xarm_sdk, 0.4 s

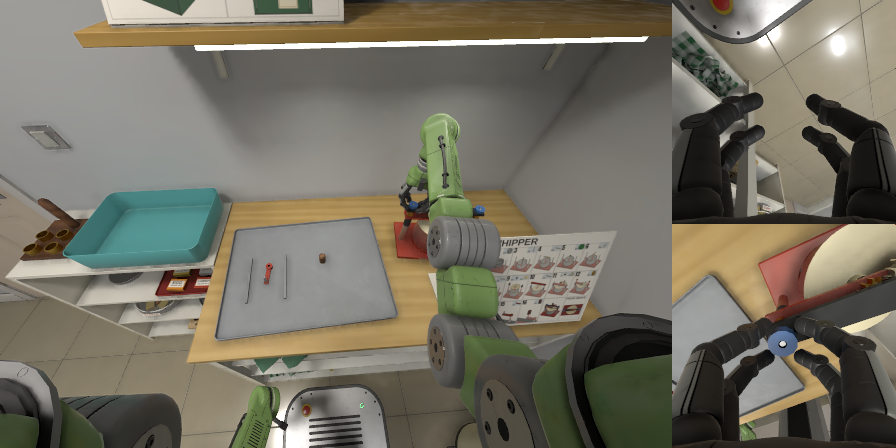R 631 -299 1067, -1 0 -100, -47 -88 0, 20, tips 18 -18 147, 18 18 146, -18 18 146, -18 -18 147. L 130 255 546, -10 24 -97, -83 51 21, 40, tips 18 28 147, 18 -28 147, -18 -28 147, -18 28 147. Base. Camera 109 -6 1619, 64 -4 -77, -7 -100 0
right.set_servo_cartesian([631.3, -299.1, 1066.6, 179.8, 0.3, -28.2])
right.set_gripper_position(138)
right.move_thumb(18.5, -18.2, 146.5)
right.move_index(18.4, 18.2, 146.4)
right.move_middle(-18.4, 17.9, 146.4)
right.move_ring(-18.4, -18.3, 146.7)
left.set_servo_cartesian([130.1, 255.0, 546.0, 167.8, 8.7, -123.3])
left.set_gripper_position(269)
left.move_thumb(18.4, 28.1, 146.7)
left.move_index(18.4, -27.8, 146.5)
left.move_middle(-18.4, -27.8, 146.5)
left.move_ring(-18.4, 27.7, 146.5)
base.move(0.0, 0.0, 0.0)

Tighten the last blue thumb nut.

right.set_servo_cartesian([630.9, -298.9, 1066.8, 180.0, 0.0, 1.8])
right.set_gripper_position(143)
right.move_thumb(18.5, -18.9, 147.0)
right.move_index(18.4, 18.1, 146.3)
right.move_middle(-18.4, 18.0, 146.2)
right.move_ring(-18.4, -18.4, 146.7)
left.set_servo_cartesian([130.0, 255.2, 545.9, 167.8, 8.7, -123.3])
left.set_gripper_position(267)
left.move_index(18.4, -27.6, 146.7)
left.move_middle(-18.4, -27.6, 146.7)
left.move_ring(-18.4, 28.3, 146.7)
